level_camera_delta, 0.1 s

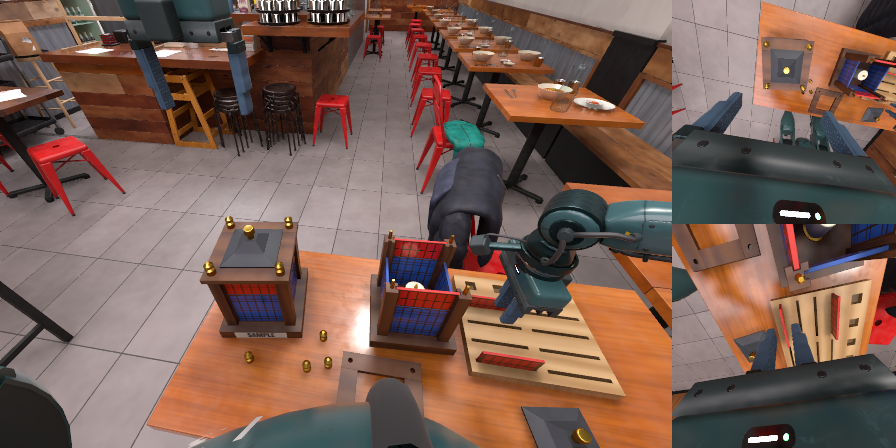R 298 435 264, 0 100 0, 13 0 99, 22. L -183 129 401, 0 100 0, 99 0 -17, 110. Base. Camera 640, 0 66 75, 100 0 0

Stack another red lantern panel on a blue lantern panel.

R526545491500501500500 L500500500 B500500500
